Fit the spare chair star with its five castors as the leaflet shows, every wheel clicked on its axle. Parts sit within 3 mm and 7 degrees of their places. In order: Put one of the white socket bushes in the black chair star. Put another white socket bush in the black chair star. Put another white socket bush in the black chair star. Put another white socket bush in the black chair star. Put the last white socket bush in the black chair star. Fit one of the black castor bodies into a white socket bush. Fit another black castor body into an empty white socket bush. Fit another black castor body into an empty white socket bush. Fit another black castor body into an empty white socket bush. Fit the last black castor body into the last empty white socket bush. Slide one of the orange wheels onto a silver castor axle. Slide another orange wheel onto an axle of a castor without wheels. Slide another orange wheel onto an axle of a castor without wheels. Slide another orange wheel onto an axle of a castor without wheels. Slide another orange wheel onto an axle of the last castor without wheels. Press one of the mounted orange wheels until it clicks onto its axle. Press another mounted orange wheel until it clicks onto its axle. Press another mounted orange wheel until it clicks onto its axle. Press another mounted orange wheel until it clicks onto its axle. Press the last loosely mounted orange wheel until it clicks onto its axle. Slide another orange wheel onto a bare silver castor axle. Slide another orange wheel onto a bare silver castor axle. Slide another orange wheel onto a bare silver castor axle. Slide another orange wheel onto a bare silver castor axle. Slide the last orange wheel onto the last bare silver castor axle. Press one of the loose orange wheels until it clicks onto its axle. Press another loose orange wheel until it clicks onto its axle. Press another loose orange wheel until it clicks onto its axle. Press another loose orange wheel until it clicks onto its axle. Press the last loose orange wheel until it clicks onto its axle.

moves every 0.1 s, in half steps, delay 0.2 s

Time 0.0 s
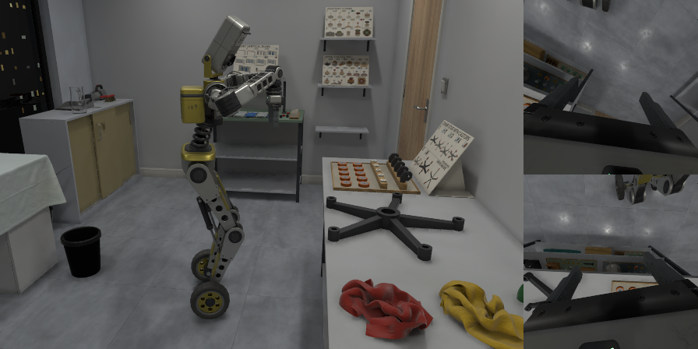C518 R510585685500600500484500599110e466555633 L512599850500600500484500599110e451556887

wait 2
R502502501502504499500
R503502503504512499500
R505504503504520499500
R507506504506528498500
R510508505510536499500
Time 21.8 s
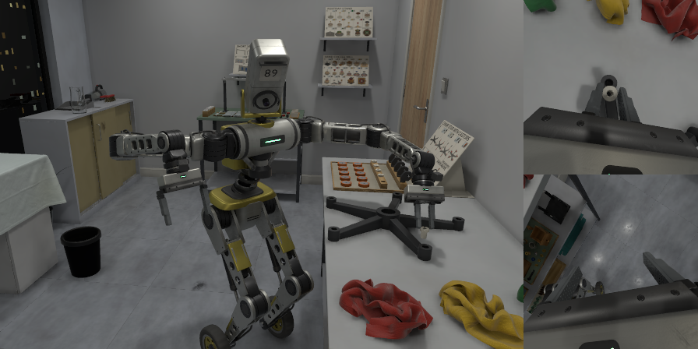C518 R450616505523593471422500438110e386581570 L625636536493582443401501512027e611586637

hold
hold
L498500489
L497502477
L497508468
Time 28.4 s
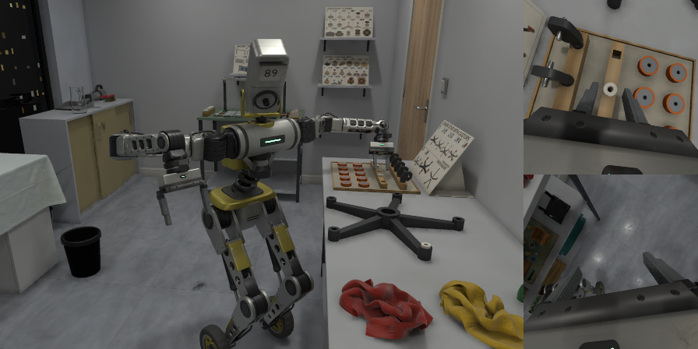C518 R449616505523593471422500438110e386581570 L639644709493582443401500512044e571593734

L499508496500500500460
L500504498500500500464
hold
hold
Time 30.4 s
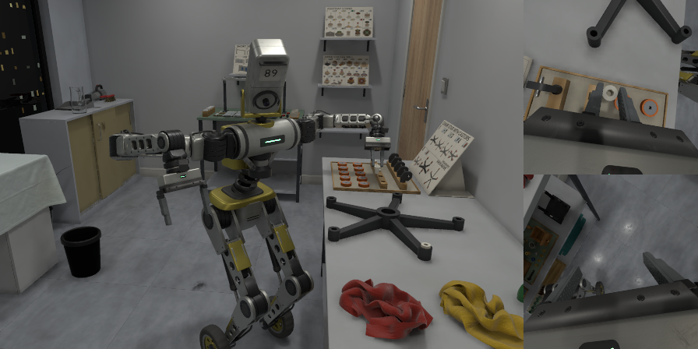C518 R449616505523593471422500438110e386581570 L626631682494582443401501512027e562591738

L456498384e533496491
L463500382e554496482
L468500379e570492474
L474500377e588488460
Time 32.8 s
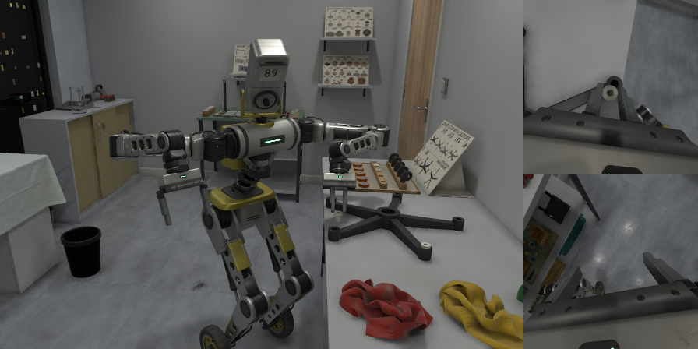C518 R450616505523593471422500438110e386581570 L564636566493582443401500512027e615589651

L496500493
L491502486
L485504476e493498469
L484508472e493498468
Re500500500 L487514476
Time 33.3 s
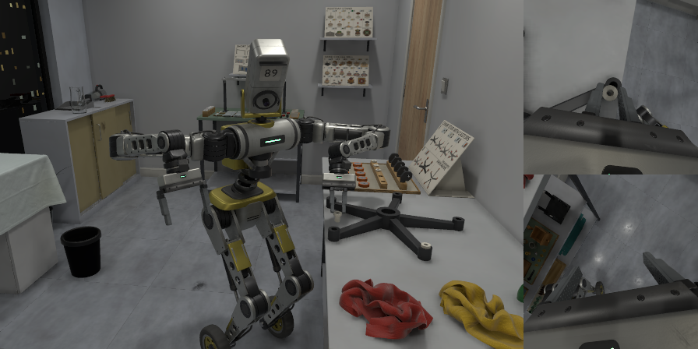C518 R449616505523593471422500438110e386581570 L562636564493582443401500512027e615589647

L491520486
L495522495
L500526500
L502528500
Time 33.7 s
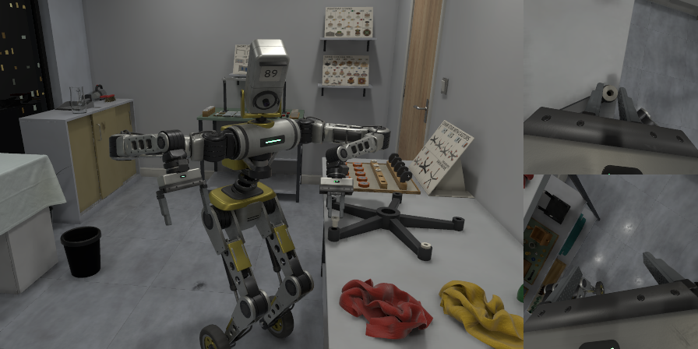C518 R450616505523593471422500438110e386581570 L560640560493582443401501512027e613591643

L500528500
L500522500
L500514500
hold
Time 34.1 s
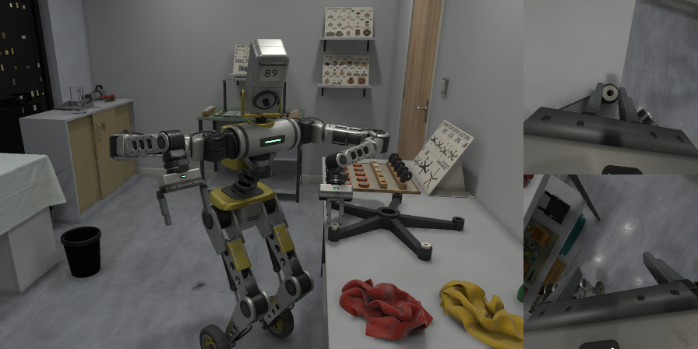C518 R449616505523593471422500438110e386581570 L560645559493582443401501512027e613593643

hold
L500502502500500500517
hold
L500500500
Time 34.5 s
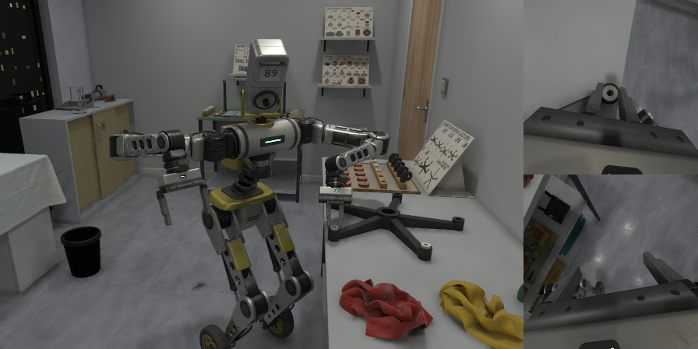C518 R449616505523593471422500438110e386581570 L560646559493582443401501512027e613595643

hold
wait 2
L501492504
L502482509
L515470522502500499500
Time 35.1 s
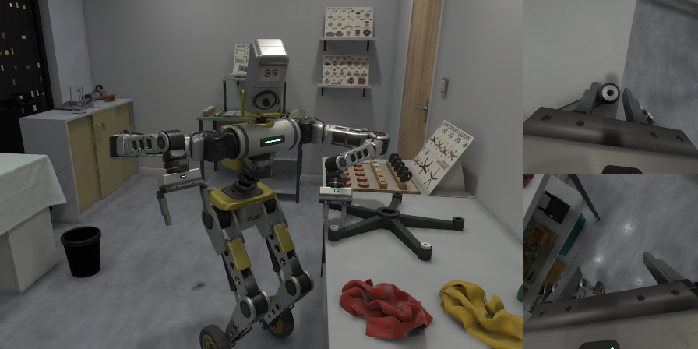C518 R449616505523593471422500438110e386581570 L560646560493582443401501512044e613595643

L532466539505498497500
L555470561508498494500
L576480576513496491500
Re500500500 L588486585515496489500e510472605
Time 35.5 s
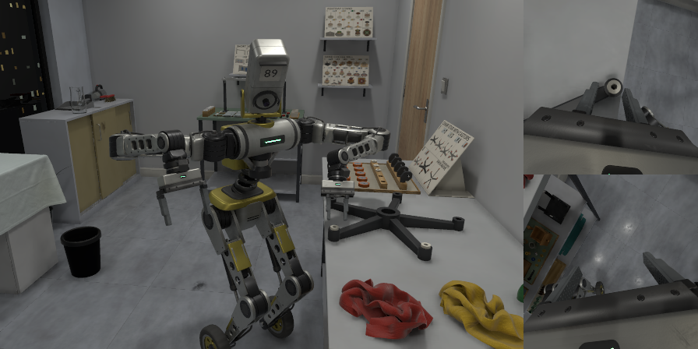C518 R449616505523593471422500438110e386581570 L565640566495583445401502512044e616590653

L591486590515496489500e500474611
L593486590515496489500e492484611
L593488590517496488500e485492605
L590490594517494490500e476494601
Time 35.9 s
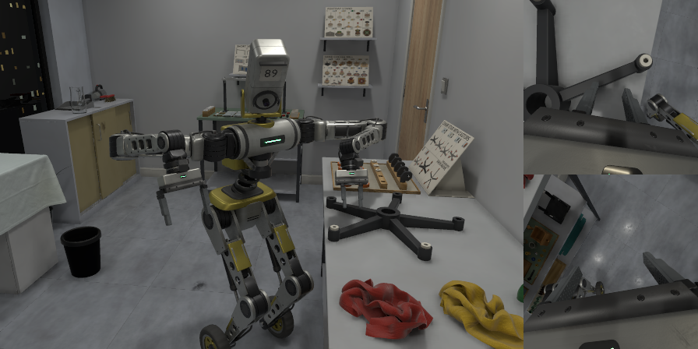C518 R449616505523593471422500438110e386581570 L581637582502588452401508510044e617586670

L583492598516494492500
L572492602514492493500
L560494609514490495500
L544496618513488499500
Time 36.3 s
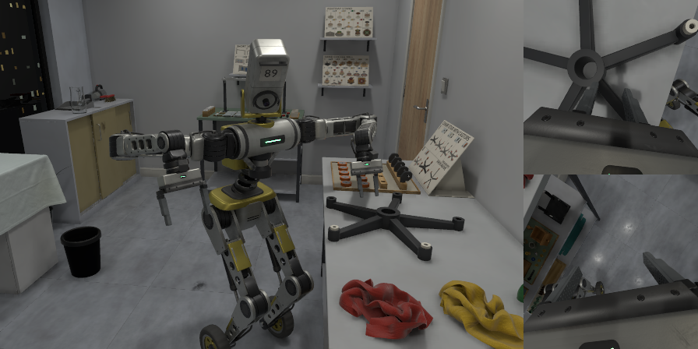C518 R449616505523593471422500438110e386581570 L602634605511592463401514507044e610585698

L530498622512488501500
L523500625512486503500
L520502628511484505500
L518502630511484505500e404520574
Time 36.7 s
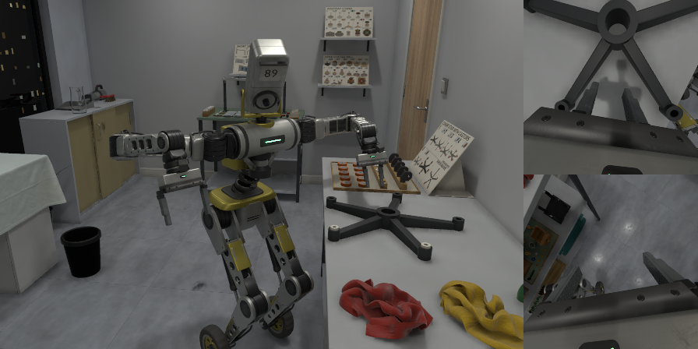C518 R449616505523593471422500438110e386581570 L610633627514595471401515500044e599588715

L518502630513486505500e407520560
L518502628511486505500e408516548
L518502628511486505500e413510539
L514500629509488506500e414508531
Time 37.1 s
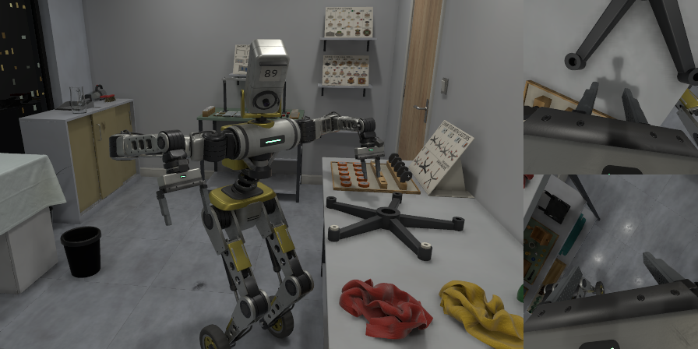C518 R449616505523593471422500438110e386581570 L614634654513597480401512491044e579591731

L512500628506492508500e420506524
L508500628502494509500e428508516
L506502627500498510500e444504509
L507502625497500512500e457500506
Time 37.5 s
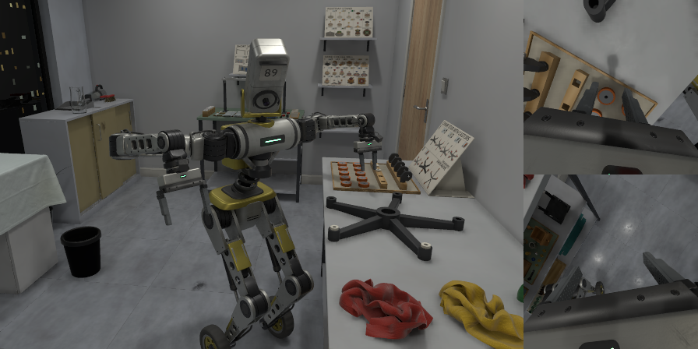C518 R449616505523593471422500438110e386581570 L617634682510598486402508483044e560594738

L508500621495500511500e472498504
L519498618492500506500e489498502
L532500613489498503500e513500499
L550500607486496499500e534502496
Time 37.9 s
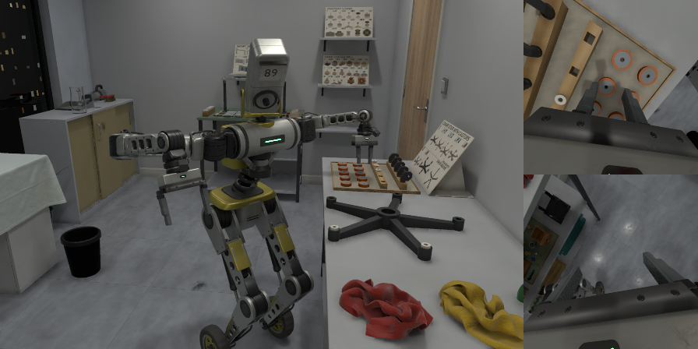C518 R449616505523593471422500438110e386581570 L618634712502598482402499482044e549594740

L562498599483494496500
L565500588483492494500
L564500577485492492500
L560502566488494491500
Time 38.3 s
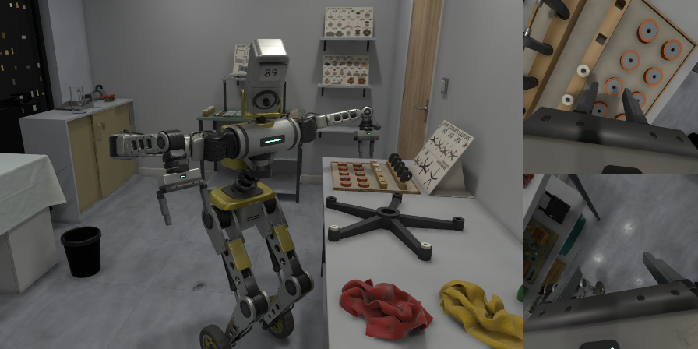C518 R449616505523593471422500438110e386581570 L629633734503595470402497479044e559594738

L556510557490494491500
L545514544491494494500
L531514524495496497500
L519510509
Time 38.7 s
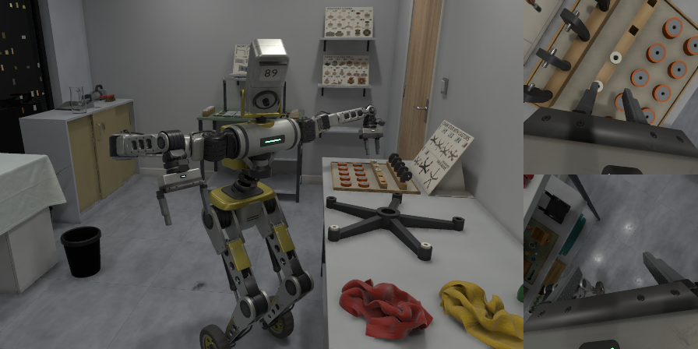C518 R449616505523593471422500438110e386581570 L639634747509592461403500475044e571592735

hold
hold
hold
L500502500500500500500
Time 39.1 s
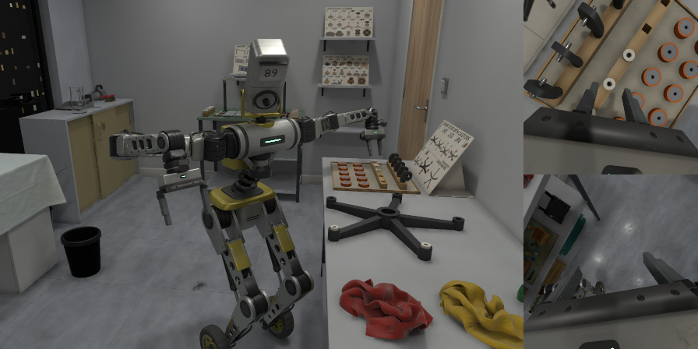C518 R449616505523593471422500438110e386581570 L643636750511591459404500474044e578591731

hold
hold
hold
L502504499
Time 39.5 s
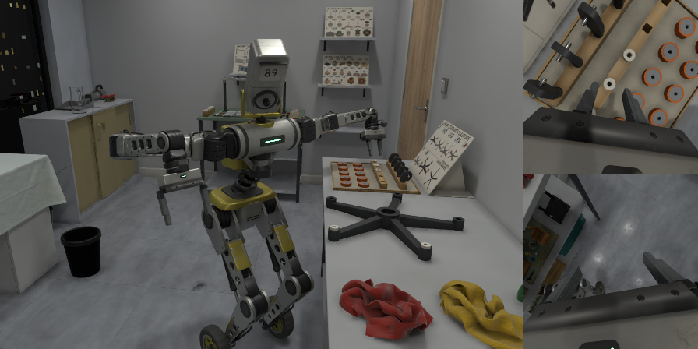C518 R449616505523593471422500438110e386581570 L643637750511591459404500474044e578591731

L503512497
L502526492
L503536488
L503540488
L503538488
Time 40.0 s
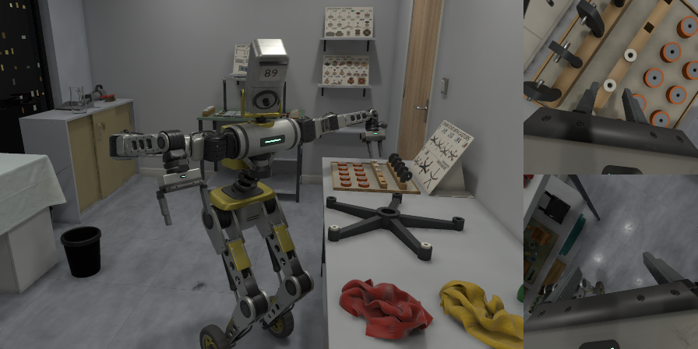C518 R449616505523593471422500438110e386581570 L644640749511591459404500474044e578592731

L502528492
L501516496500500500460
L500506498500500500460
L500504498500500500464e500510498
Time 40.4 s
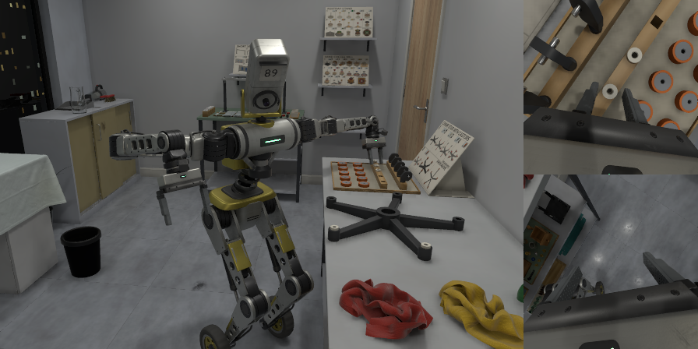C518 R449616505523593471422500438110e386581570 L644648747511591459404500474044e577597731

hold
hold
hold
hold
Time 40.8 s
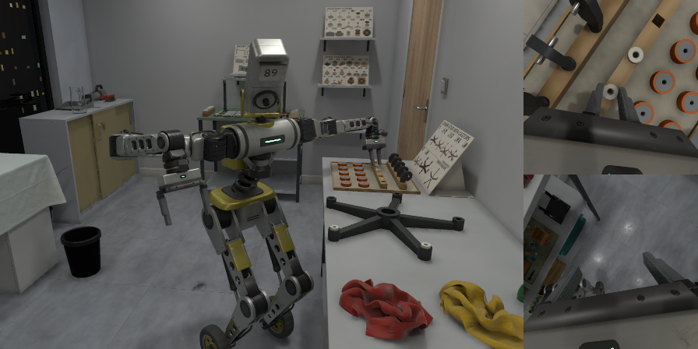C518 R449616505523593471422500438110e386581570 L644648747512591459404500474026e577598731

hold
L500494498
L500482498
L500460498
L501444494
L502436482
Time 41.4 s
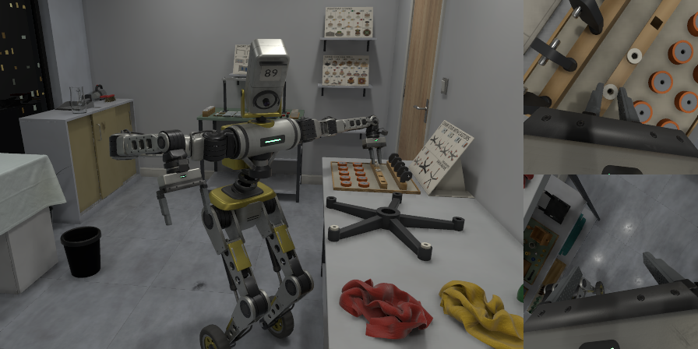C518 R449616505523593471422500438110e386581570 L644644747511591459404500473026e577596731

L507434465
L511436437
L517442412e491500504
L520454394
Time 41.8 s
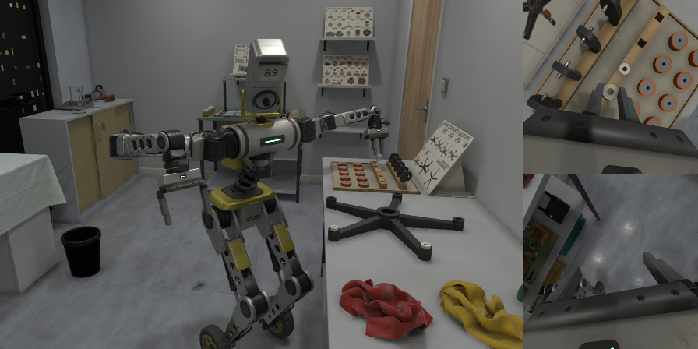C518 R449616505523593471422500438110e386581570 L646630739511591459404500474026e574591733

L521466386
L520482381
L523492378
L523498378e530504485
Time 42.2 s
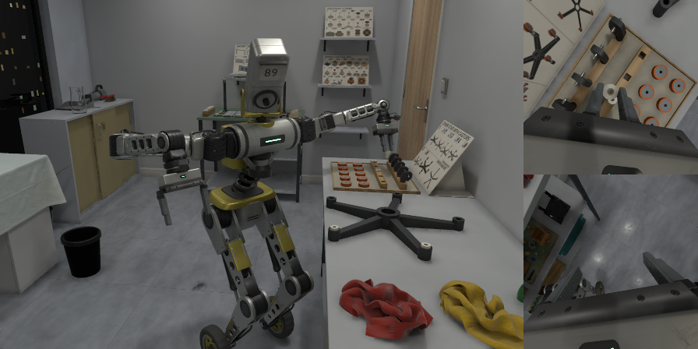C518 R449616505523593471422500438110e386581570 L650623718511591460404500474026e574592733

L524500376e533502481
L522500376e541496477
L522500376e544494472
L524500376
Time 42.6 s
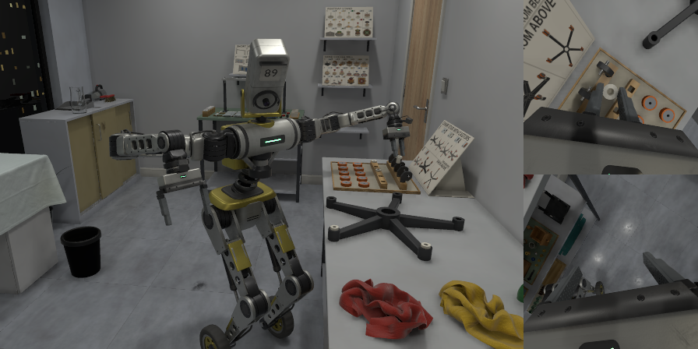C518 R449616505523593471422500438110e386581570 L655622688511591459404500474026e582591729

L524500376
L521500378
L522500376
L524500376
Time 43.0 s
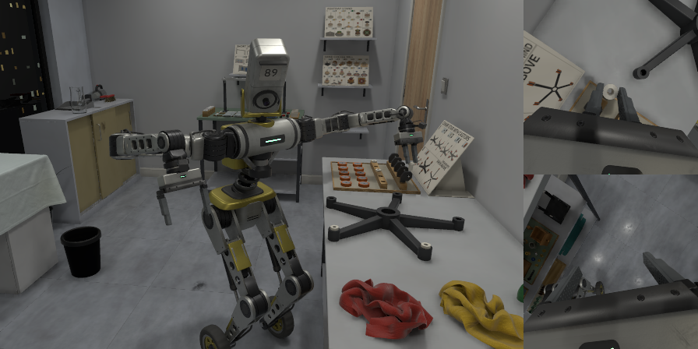C518 R450616505523593471422500438110e386581570 L659622665511591459404500474026e591589723

L524500376
L521498378
L521500378
L523506378
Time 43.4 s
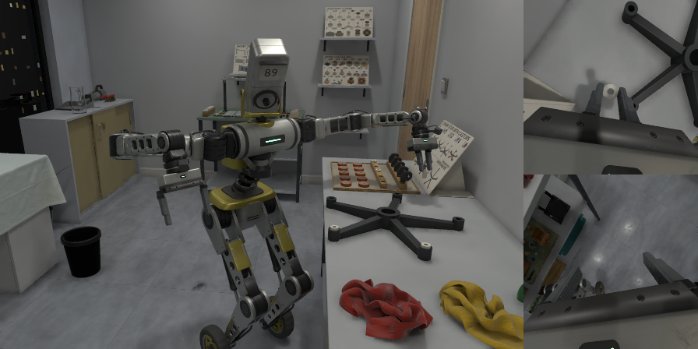C518 R449616505523593471422500438110e386581570 L665622635511591459404500474026e606585704

L523512380
L521526386e530490402
L520536392e523498403
L519544404e516506407
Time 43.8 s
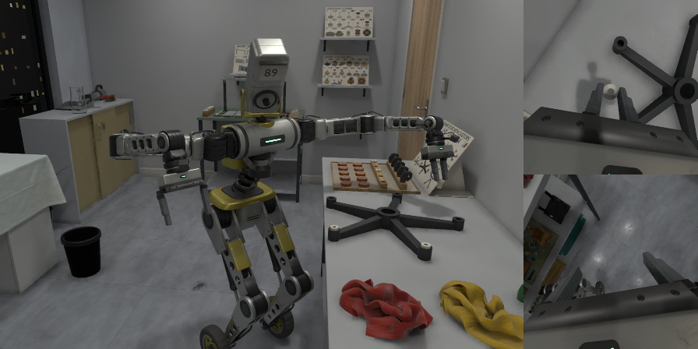C518 R449616505523593471422500438110e386581570 L670625609510591460403499474026e615583683

L516552417
L512542443
L508528467
L505512487
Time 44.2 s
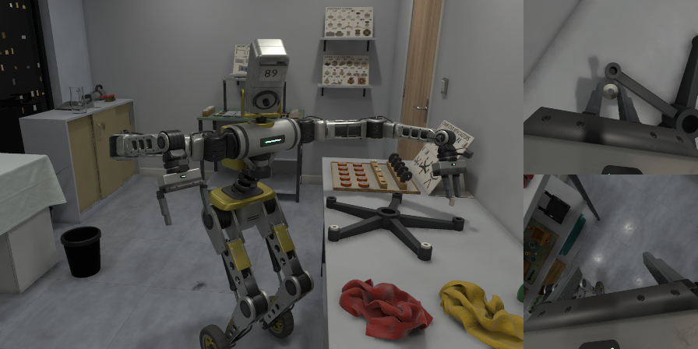C518 R449616505523593471422500438110e386581570 L672634592511591459403500474026e617585669

hold
hold
hold
hold
hold
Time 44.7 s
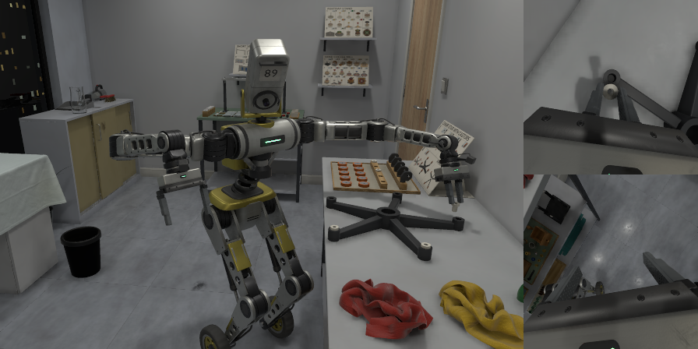C518 R449616505523593471422500438110e386581570 L673636589511591459404500474026e617586663

L503500488
L504502476
L504508468
L506512468
L505520479
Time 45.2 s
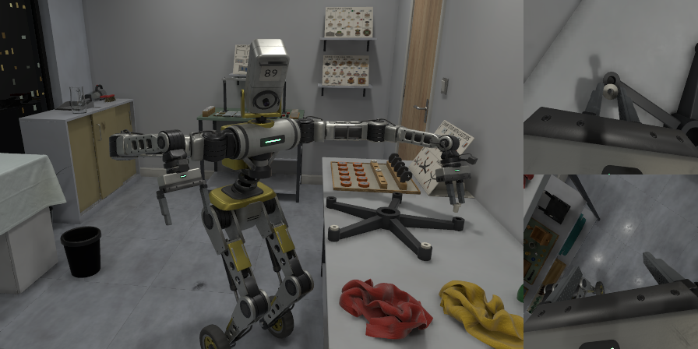C518 R449616505523593471422500438110e386581570 L674637586511591459404500474026e617587658

L502526490
L500532498
L500534500
L501528502
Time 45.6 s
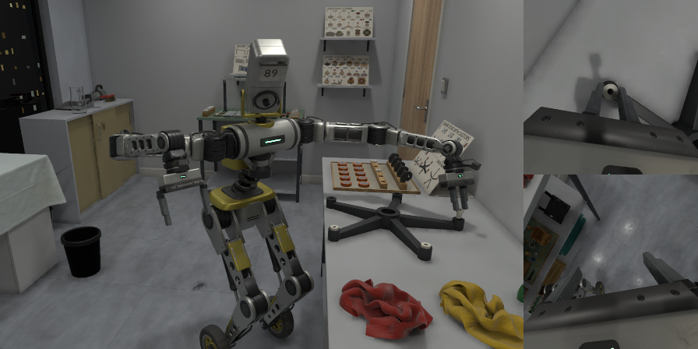C518 R449616505523593471422500438110e386581570 L675641582511591459404500474026e616588654

L500518500
hold
hold
hold
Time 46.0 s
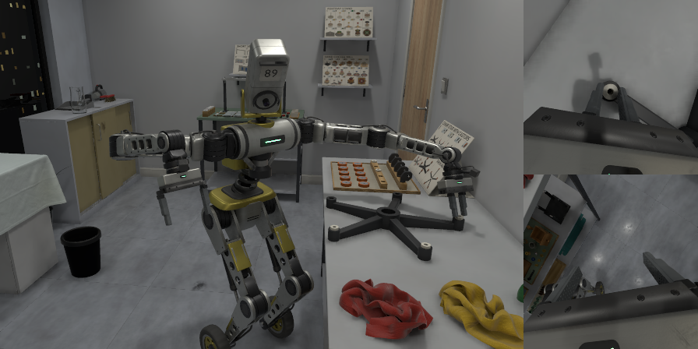C518 R449616505523593471422500438110e386581570 L675646582511591459404500474026e616591654

L500500500500500500518
hold
hold
hold
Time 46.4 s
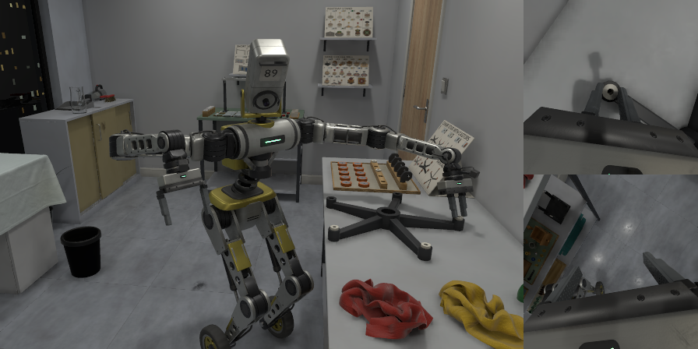C518 R449616505523593471422500438110e386581570 L675647582511591459404500474044e616591654

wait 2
L499492504
L500480510500498498500
L498460526500492498500
L493448546500482498500
L492442574501468494500
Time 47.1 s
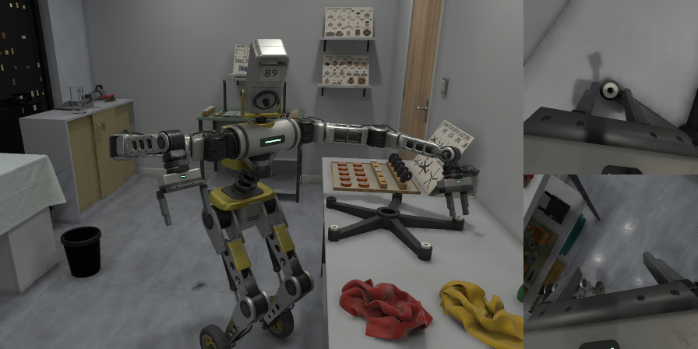C518 R449616505523593471422500438110e386581570 L675644584513591460404501472044e617589658

L491446597502458492500
L488456610500452492500
L486470616500448492500
L487484622500446492500
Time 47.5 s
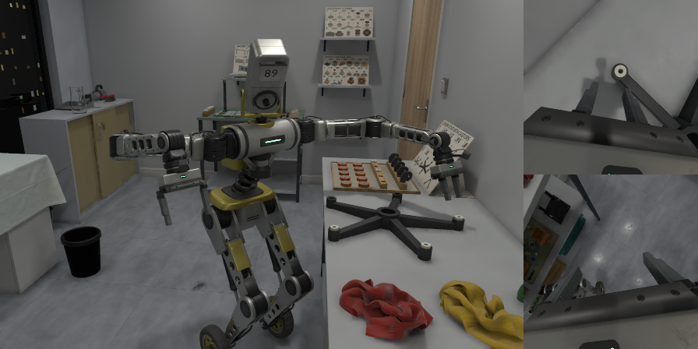C518 R449616505523593471422500438110e386581570 L673632601526590465414506449044e615584682

L487492629502444490500
L487498631502442490500
L485500630500442490500
L485500632502442492500
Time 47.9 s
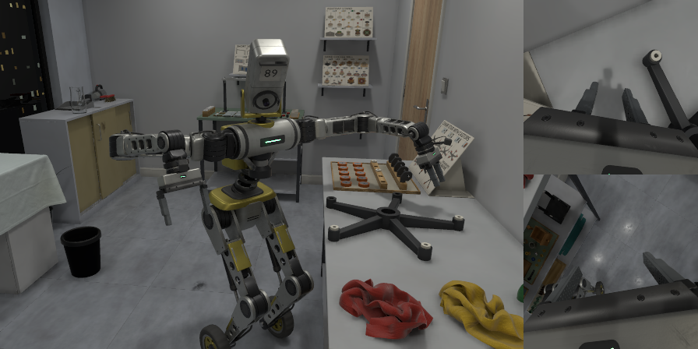C518 R449616505523593471422500438110e386581570 L670628627545587479442511420044e607586703

L484498634502442492500
L482500634502442490500
L482500635502442490500e446516553
L480498633502442490500e447518549
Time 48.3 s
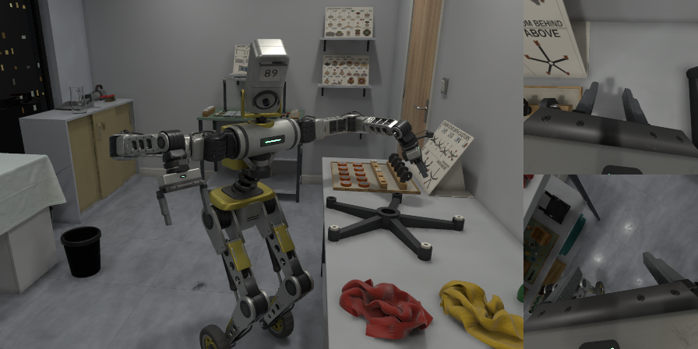C518 R449616505523593471422500438110e386581570 L666628655555584501481514403044e596588717

L478500633502442490500e448514543
L478500633502442490500e450512537
L478498633502442490500
L477498630500444490500
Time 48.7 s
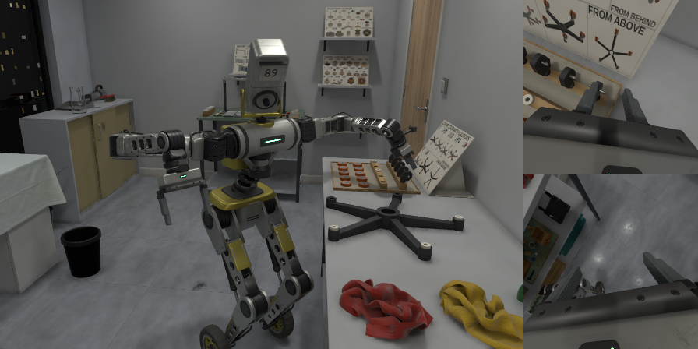C518 R449616505523593471422500438110e386581570 L661628684556579526525514404044e585592727

L474500632500444490500
L474500632502442490500e460510521
L475498630502442490500e470514513
L473502627500444492500
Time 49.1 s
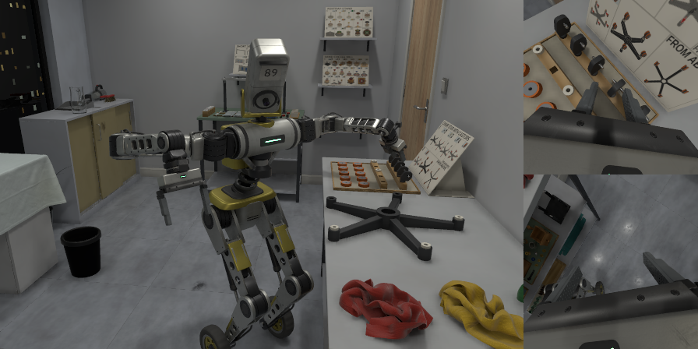C518 R449616505523593471422500438110e386581570 L656628712546575548563511423044e575593733

L472508625500444492500
L472518623502444490500e484484508
L476526616502448490500e493484504
L479532602502456492500e496502501
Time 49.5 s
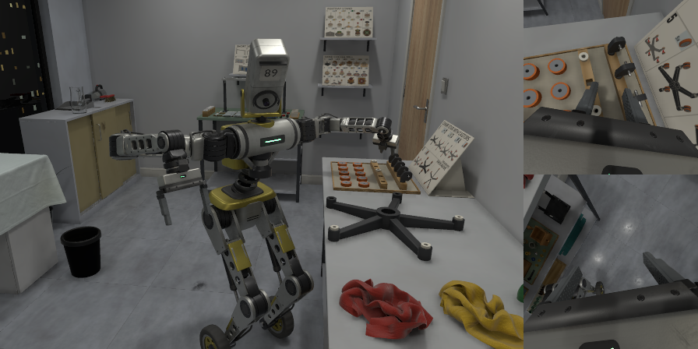C518 R449616505523593471422500438110e386581570 L650629740526573564590506456044e570593735

L484536583501466494500
L491530553501480496500
L495520530500490498500
L499508512
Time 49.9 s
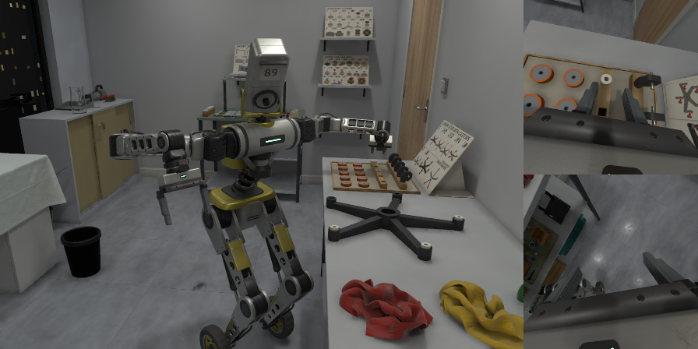C518 R450616505523593471422500438110e386581570 L646636760510571570599501485044e570593735

hold
hold
hold
hold
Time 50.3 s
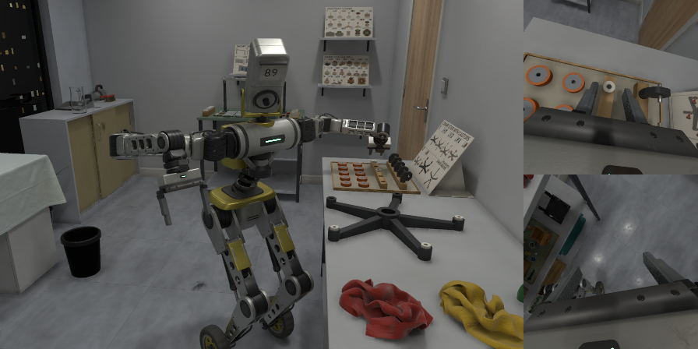C518 R449616505523593471422500438110e386581570 L646638763508571570599501488044e570593735

L500506502
L500512508
L503522515
L504530519
L503534521
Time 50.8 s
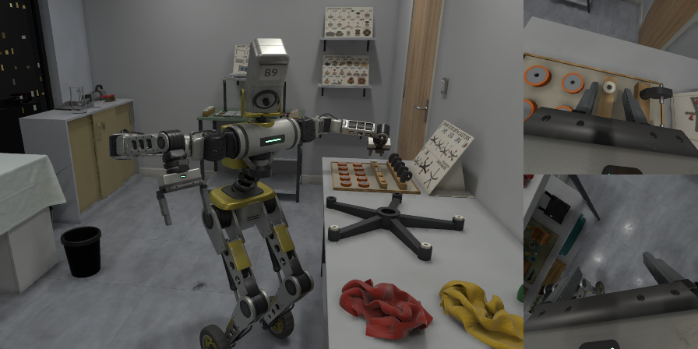C518 R449616505523593471422500438110e386581570 L646640764508571570599501488044e570594735

L503532523
L502522517
L500512508500500498460
L501506502500500498460
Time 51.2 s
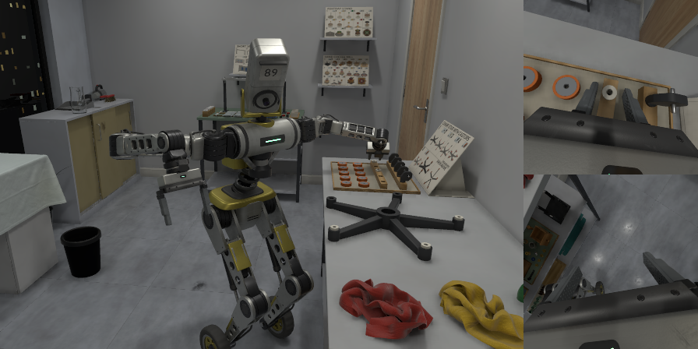C518 R450616505523593471422500438110e386581570 L647647769508571570599501488044e571595734

L500504502500500500461
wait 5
L500494500
L500482500
L500460500e495496503
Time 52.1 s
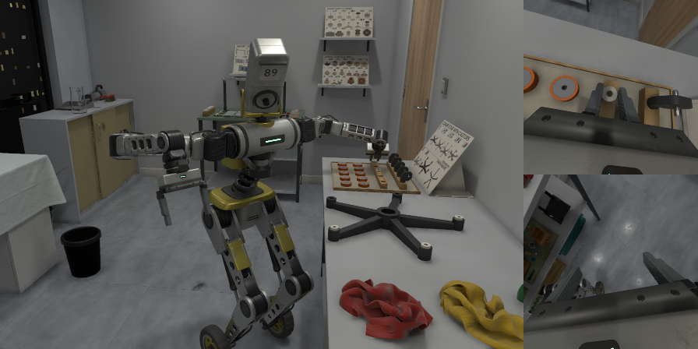C518 R449616505523593471422500438110e386581570 L647647769509570570599500488027e571595734

L499446498500502502500e491496504
L497448487499510506500
L496460472495518513500
L495478452490532522500
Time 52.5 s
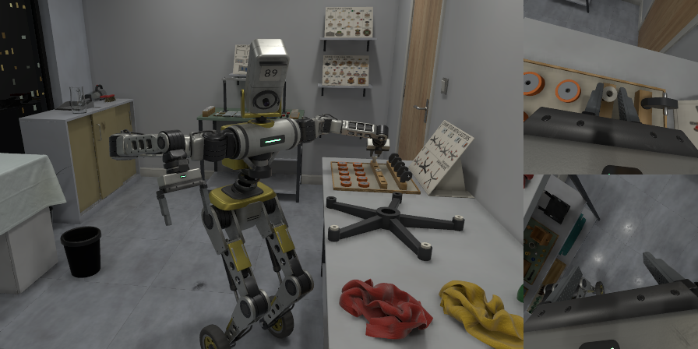C518 R449616505523593471422500438110e386581570 L647638769509571570599501486027e569593735

L491492434489544530500
L487500425488550532500
L488504423486552534500e489498503
L488506421483552535500
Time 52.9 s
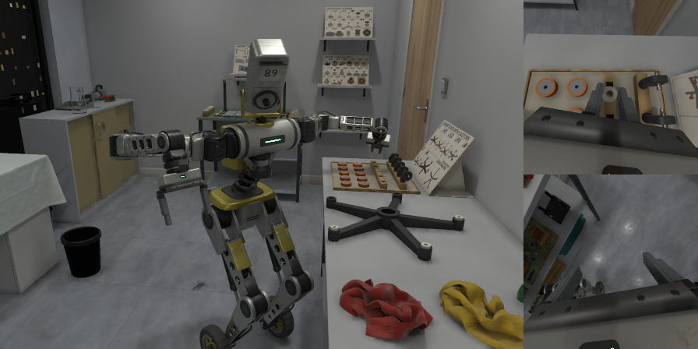C518 R449616505523593471422500438110e386581570 L645634757513577562590516460027e566590736

L488506421483552535500
L486504421486554534500
L484502422486554534500
L481502424486554532500e504500499
